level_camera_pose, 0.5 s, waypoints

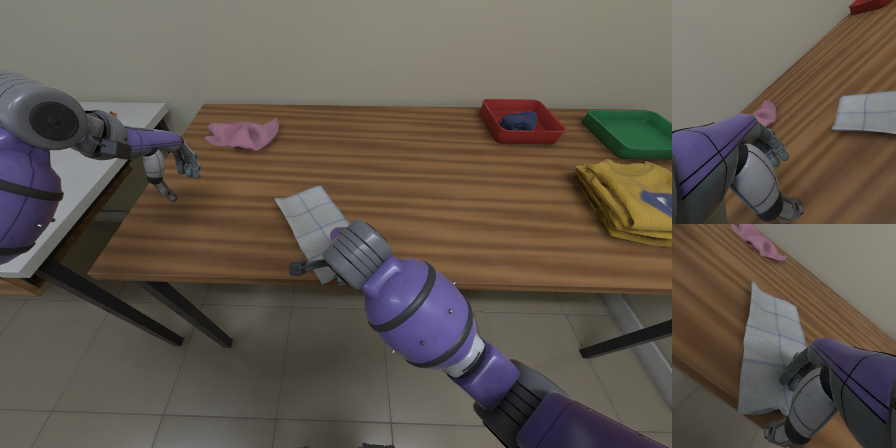R 10 490 272, 0 100 -6, -2 6 100, 50, tips 15 14 124, 21 79 125, 4 79 125, -13 80 122. L -294 343 371, -1 100 0, -25 0 -97, 50, tips 15 -15 124, 21 -79 125, 4 -79 126, -13 -79 122. Base. Head 0 52. Camera 507, 0 78 62, 100 0 0
R503622318500600494498506600050t500500500i500500500m500500500r500500500 L427586343499600500475500403050t500500500i500500500m500500500r500500500 B500500500 E500500

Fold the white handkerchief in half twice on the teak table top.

R502625313501598518502482598050m500500501 Lr500499500
